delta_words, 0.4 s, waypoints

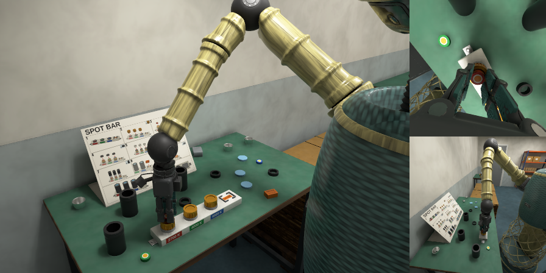R -121 609 769, 0 100 0, 11 0 99, 27. Base. Camera 1496, 0 41 91, 100 0 0

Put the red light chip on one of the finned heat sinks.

R down 6 tipaway 0 close 4 B500500500
